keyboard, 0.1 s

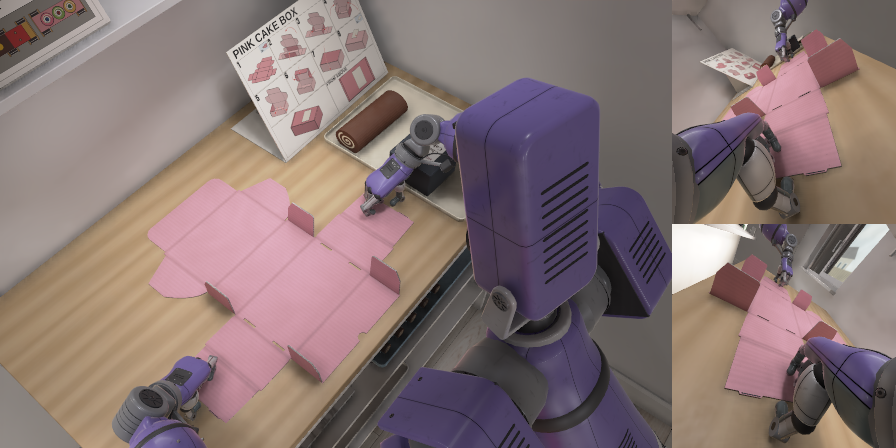R 81 1180 915, -8 100 -5, -86 -10 -51, 26, tips 15 18 106, 17 75 108, 6 44 74, -10 40 66. L -279 1180 478, 3 100 9, -33 10 -94, 26, tips 16 -18 106, 16 -75 108, 6 -43 75, -10 -40 65. Base. Camera 1178, -2 80 60, 100 2 0

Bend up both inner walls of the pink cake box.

R> a2 r3 s2 L> d1 r3 w1 x1
